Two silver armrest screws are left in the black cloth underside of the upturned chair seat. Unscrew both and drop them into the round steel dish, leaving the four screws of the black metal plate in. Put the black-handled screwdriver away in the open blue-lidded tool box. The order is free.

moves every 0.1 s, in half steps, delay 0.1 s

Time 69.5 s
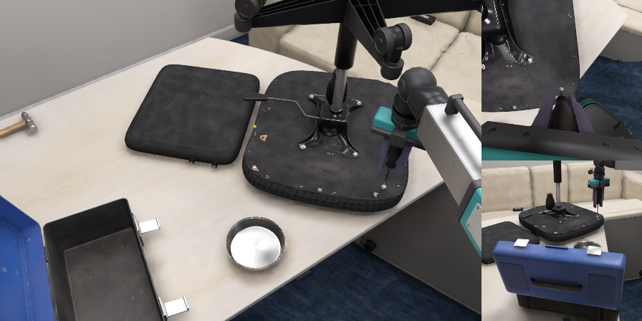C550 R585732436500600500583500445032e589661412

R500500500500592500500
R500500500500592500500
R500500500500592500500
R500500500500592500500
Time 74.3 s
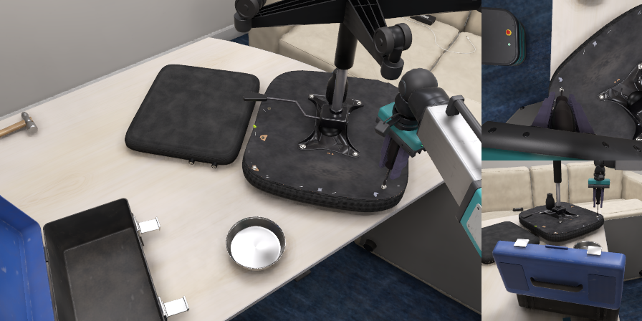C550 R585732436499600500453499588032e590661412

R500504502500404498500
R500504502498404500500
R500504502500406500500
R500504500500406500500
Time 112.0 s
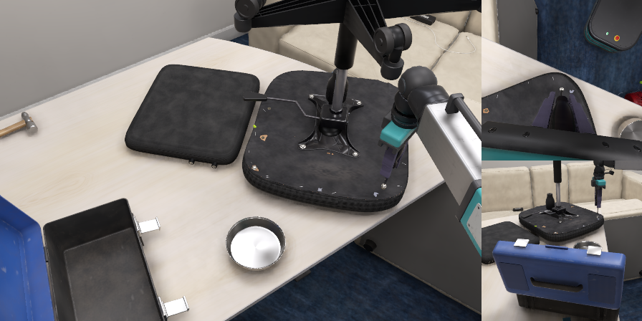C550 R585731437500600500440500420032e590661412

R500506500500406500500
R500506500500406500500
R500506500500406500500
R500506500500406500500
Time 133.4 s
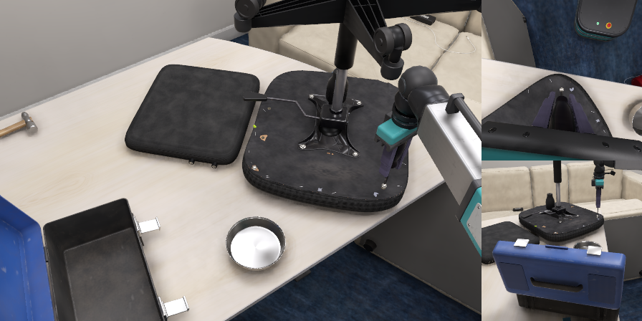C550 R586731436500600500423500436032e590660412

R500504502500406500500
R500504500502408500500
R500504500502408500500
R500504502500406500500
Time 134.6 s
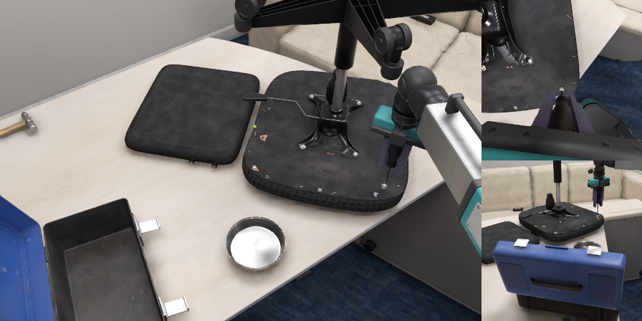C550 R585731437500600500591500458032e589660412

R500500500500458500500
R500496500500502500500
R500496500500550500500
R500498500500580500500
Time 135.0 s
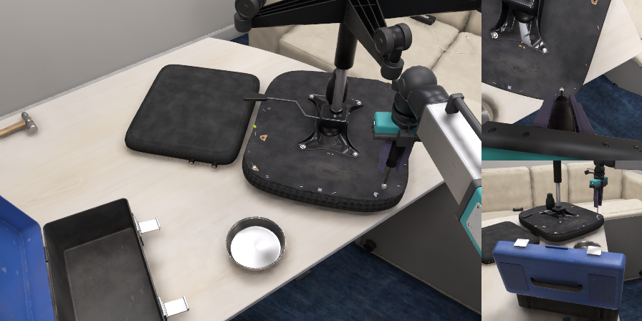C550 R585731437500600500599500488032e589660412

R500500500500588500500
R500500500500590500500
R500500500500590500500
R500500500500590500500
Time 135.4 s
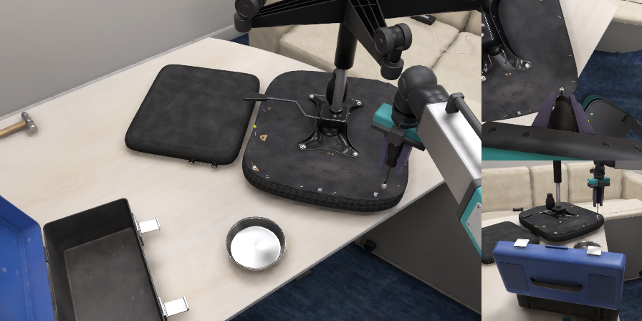C550 R585731437500600500580500440032e589660412

R500500500500590500500
R500500500500590500500
R500500500500590500500
R500498500500592500500
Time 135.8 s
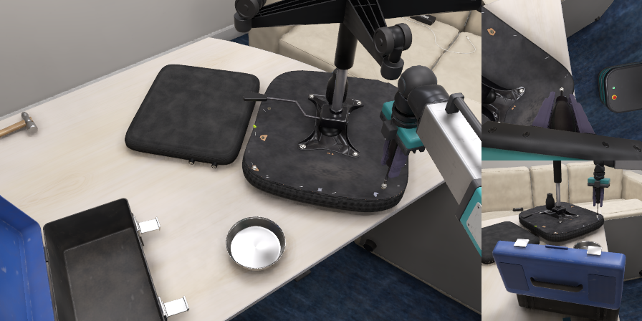C550 R585731437500600500518500402032e589660412

R500498500500592500500
R500500500500590500500
R500500500500590502500
R500500500500590502500
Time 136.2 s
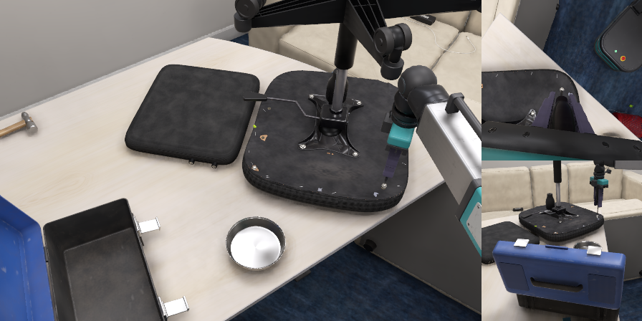C550 R585731437500600500453500412032e589660412

R500500498500590500500
R500500498500590500500
R500500500500592500500
R500500500498592500500
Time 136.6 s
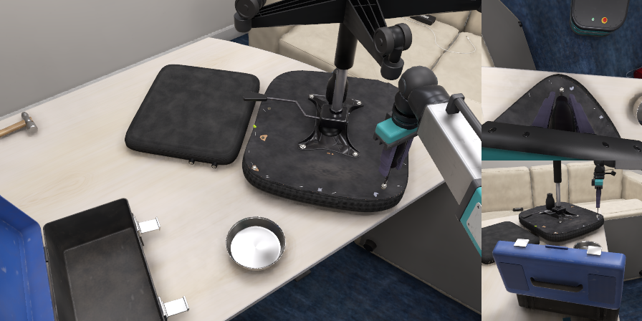C550 R586731436500600500413500451032e589660411

R500500500498580500500
R500502500500546500500
R500504500
hold
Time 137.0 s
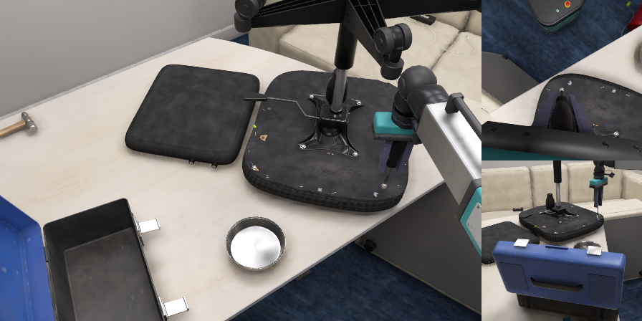C550 R586731436500600500400500509032e589660412

R500504500500500500500
hold
hold
hold
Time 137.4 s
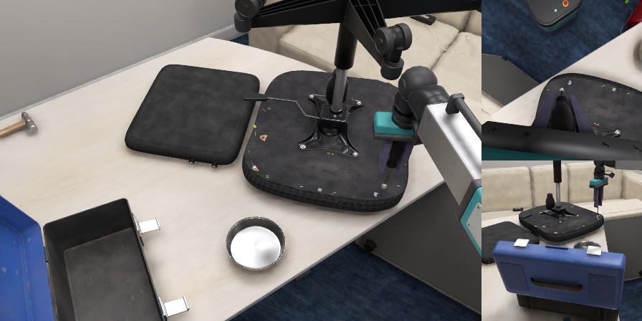C550 R586731436500600500401500512032e589660412

R500504502500462500500
R500504502500424500500
R500504502500408500500
R500504502500408500500
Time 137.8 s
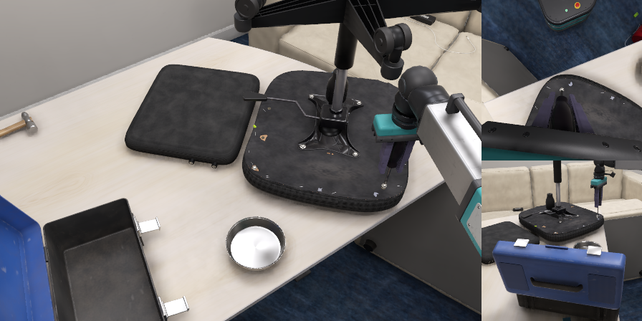C550 R586731436500600500400500495032e589660412

R500504502500414500500
R500502502500432500500
R500500500500450500500
R500496500502458500500
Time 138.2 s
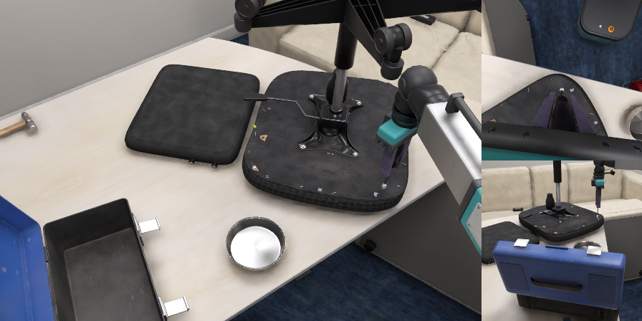C550 R586731437500600500422500438032e589660412

R498494500502464500500
R500496500500480500500
hold
hold
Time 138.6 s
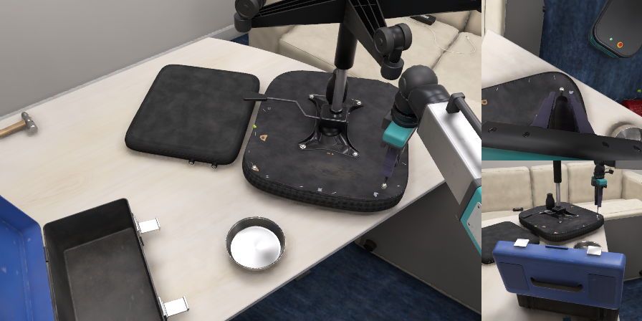C550 R585730437500600500443500418032e589660412

hold
R496496499504506501500
R492494498508512502500
R486492497513522505500
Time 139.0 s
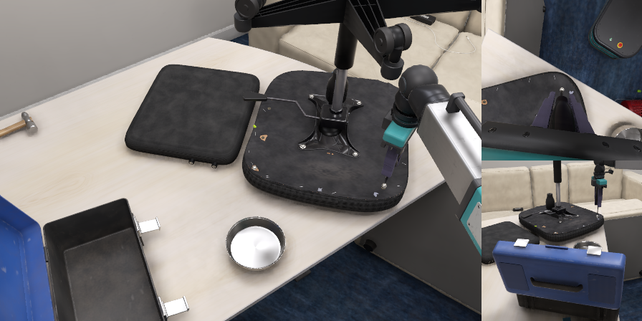C550 R585730437500600501441501419032e589660411

R480490498517532508500
R469490500522544511500
R460488504523554515500
R451490510524560521500
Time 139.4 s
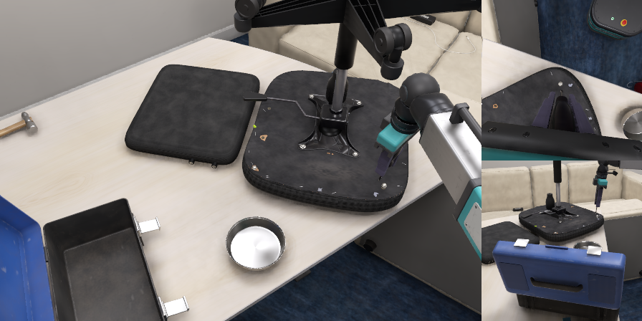C550 R581729436497599513424506435032e588659402

R442490514521562525500
R434492521519564528500
R432494525516564532500
R429496526511562535500
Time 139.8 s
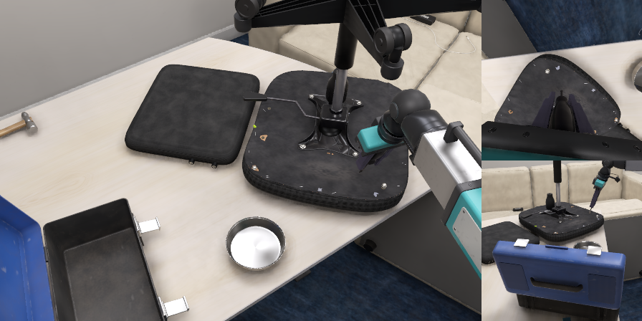C550 R569727439491594532403499475032e582660393

R430496524507562536500
R430496524503564535500
R428498522499564536500
R428500520493564535500
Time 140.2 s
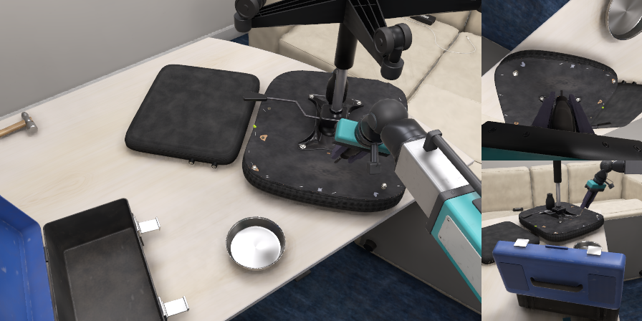C550 R554726444485589543405475520032e572662391

R429500518489562534500
R431500516483562531500
R432502514480564528500
R432502512476564526500
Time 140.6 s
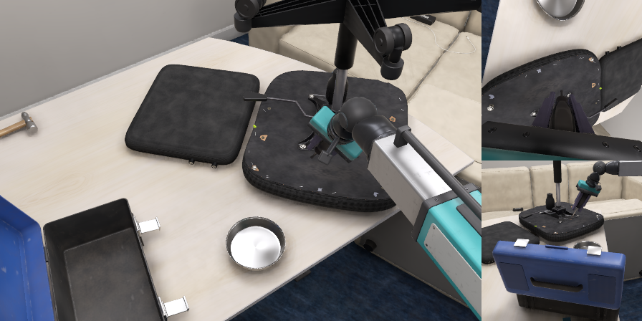C550 R539726448484589543433458561032e560663395

R434504511473564521500
R435504509472564519500
R437506509470564516500
R435506509471566512500
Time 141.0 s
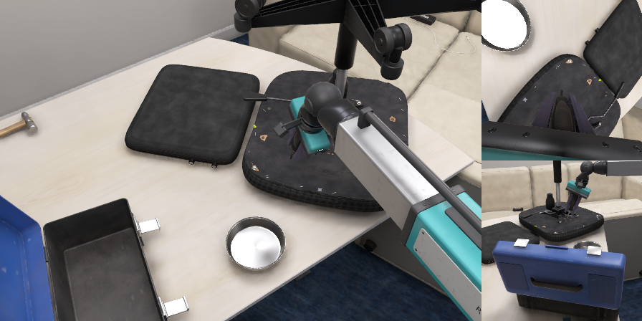C550 R525727451488594533476465591032e545661406

R437508509471566510500
R439510510472564506500
R443510509473560503500
R449512510476552499500
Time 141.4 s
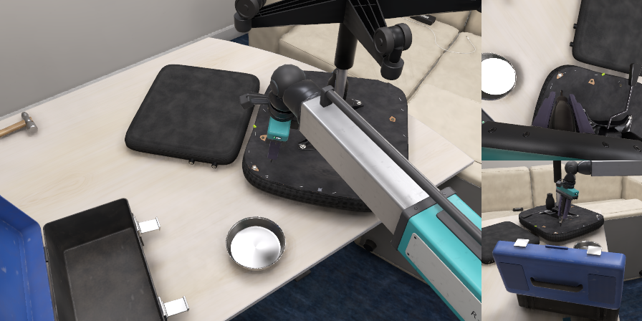C550 R512729453493598517523485596032e529659419

R455512509480544496500
R466512507485532495500
R476510507489522496500
R487508505494512499500
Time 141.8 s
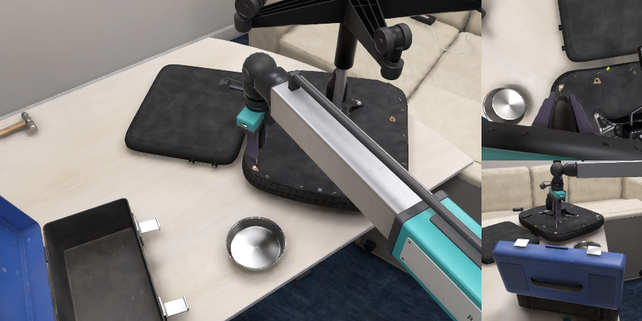C550 R502731455499600503553498585032e516661431

R493504503496506499500
hold
R500500500
hold
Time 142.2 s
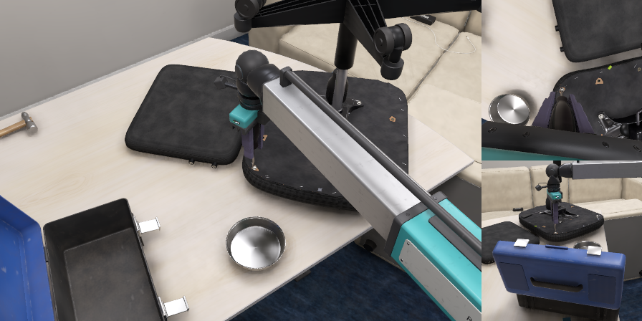C550 R501733455500600500558500581032e513662434

hold
R502502500500512500500
R502504500500520500500
R502506500500516500500
R500508500
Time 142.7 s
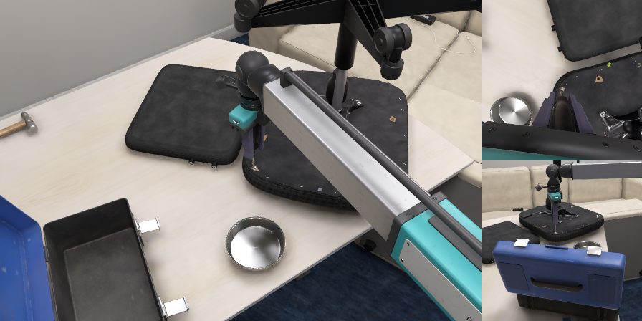C550 R501733455500600500564500577032e514662434

hold
hold
R500514500
R502520500500496500500
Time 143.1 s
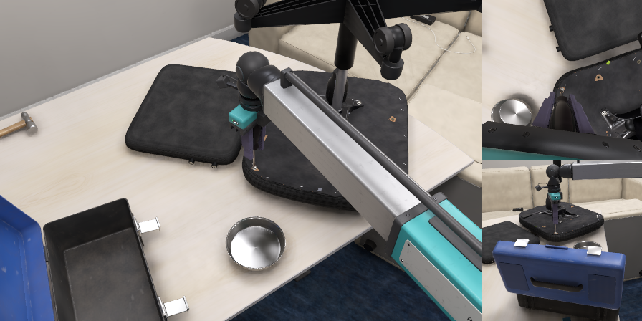C550 R501733455500600500565500576032e514663434

R502522500500466500500
R500522500500428498500
R500522502500406498500
R500522502498402498500
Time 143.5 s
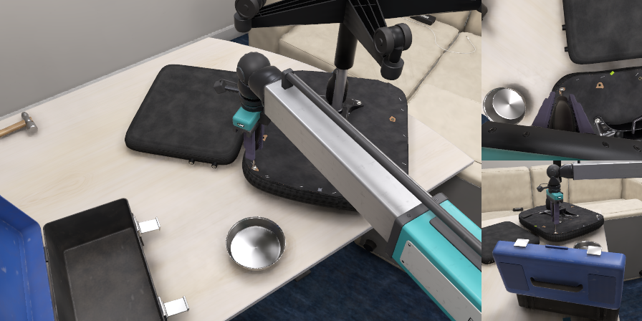C550 R501733455500600501540499591032e514663434

R500522502498404500500
R500522502500404500500
R500522502500404500500
R500522502500404498500
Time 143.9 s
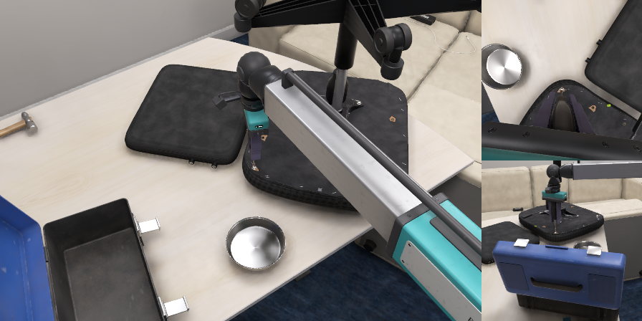C550 R501733455499600500475500597032e514663434

R500520502500406498500
R500520502500406500500
R500520502500406500500
R500520502500408500500
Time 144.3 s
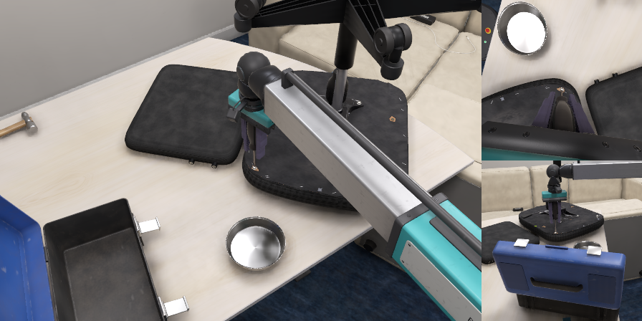C550 R501733455499600500420499561032e514663434

R498520500500408498500
R498520500500408498500
R500520500500414500500
R500520502498446500500
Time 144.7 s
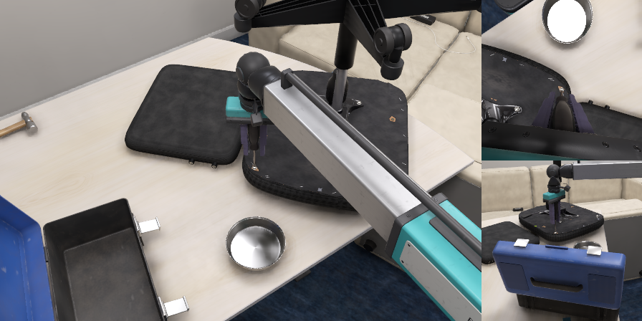C550 R501733455500600501400500500032e514663434

R500520502498478500500
hold
hold
R498514500500464500500
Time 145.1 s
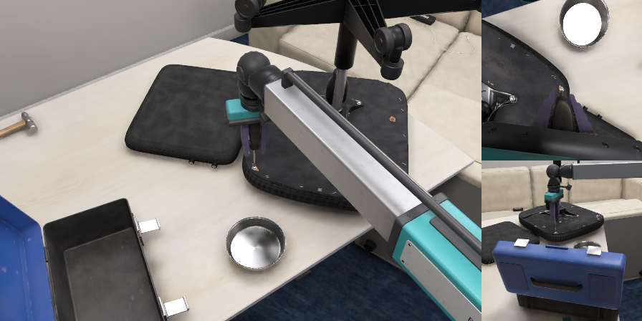C550 R501733455500600500401500483032e514663434

R498508500500426498500
R498506500500410498500
R500506500500410500500
R500506500500408500500
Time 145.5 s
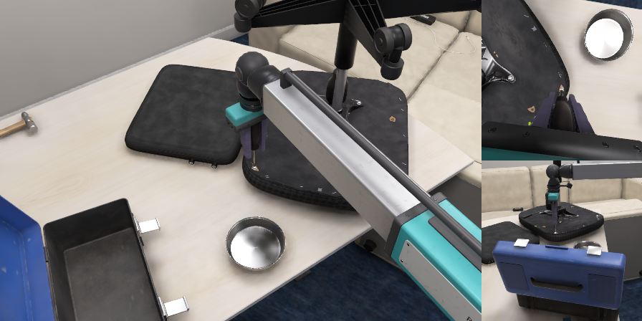C550 R501733455500600500421501439032e514663434

R500506500500408500500
R500506500500408500500
R500506500498410500500
R500506500500410500500
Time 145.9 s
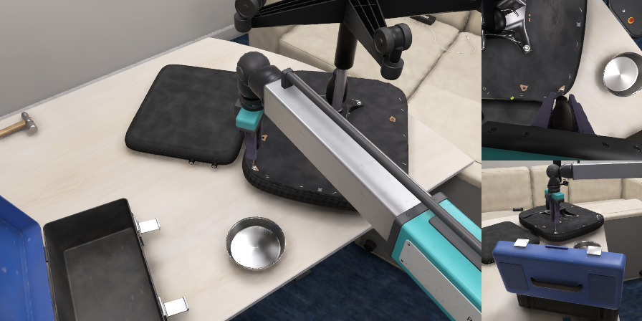C550 R501733455500600500475500403032e514663434

R498506500500408500500
R500506500500408500500
R500506500500408498500
R500506500500408500500
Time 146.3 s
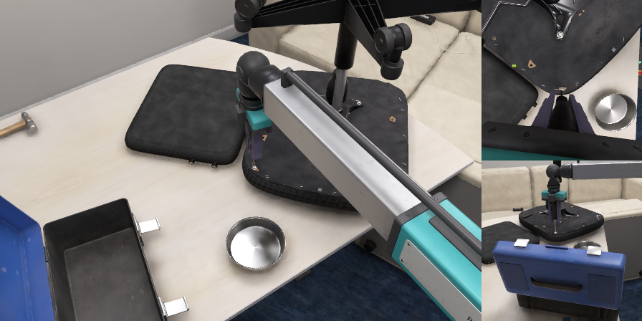C550 R501733456500600500538500408032e514663434

R498506500500408500500
R500506500500410500500
R500506500500410500500
R500506500500408500500
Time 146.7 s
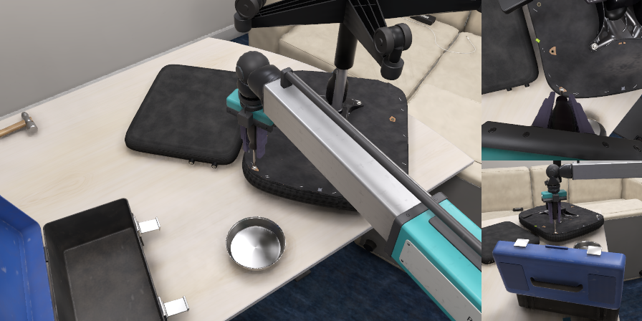C550 R501733456500600500587500450032e514662434

R500506500500408500500
R500506498500408500500
R500504498500414500500
R500500498498446500500
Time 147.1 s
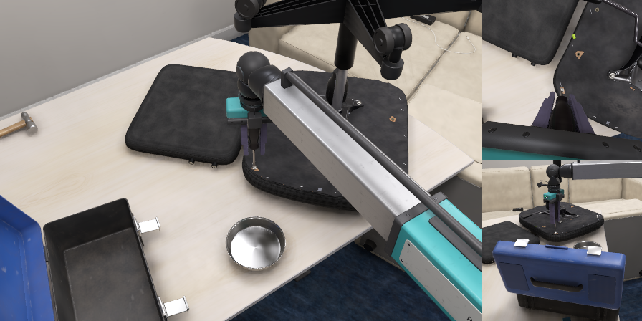C550 R501733456500600501599500513032e514662434

R500496500498484500500
R500496500500532500500
R500496500500570500500
R500498500500590500500
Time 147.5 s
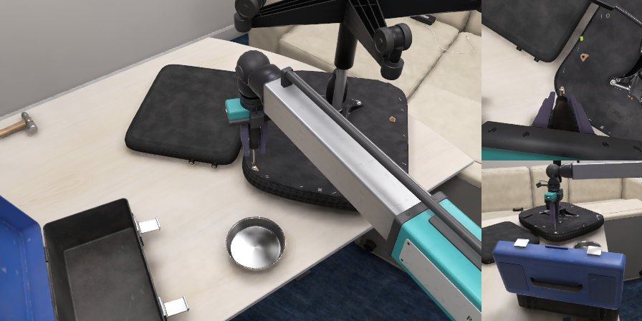C550 R501733455500600500599500511032e514662434

R500500502500592500500
R500500500500592498500
R500500500500592498500
R500500500500592500500
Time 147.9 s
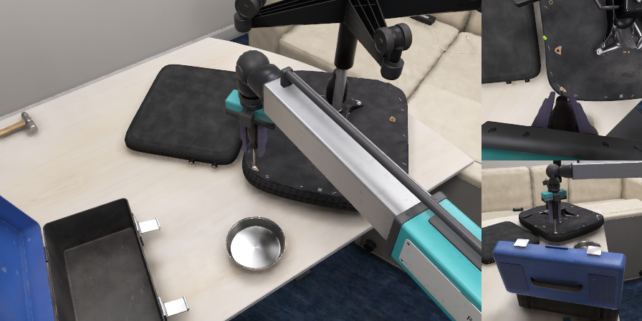C550 R501733455500600500585500447032e514662434

R500500500500592500500
R500500500500592500500
R500500500500592500500
R500500500500592500500
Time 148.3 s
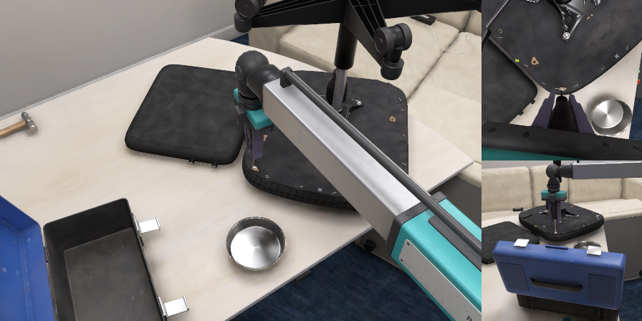C550 R501733456500600500541500409032e513662434

R500500500500592500500
R500500500500592500500
R500500500500592502500
R500500500500592502500
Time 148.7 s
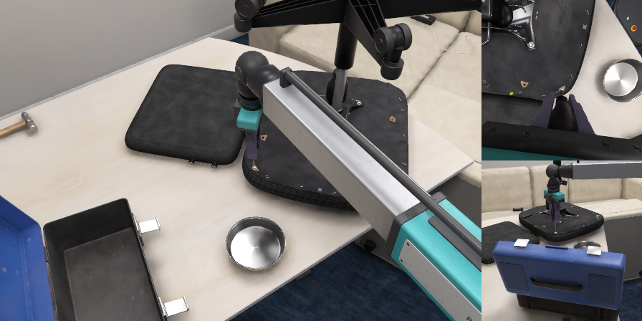C550 R501733456500600500468500405032e513662434

R500498498500594500500
R500498498498594500500
R500500500498592500500
R502500502500590500500
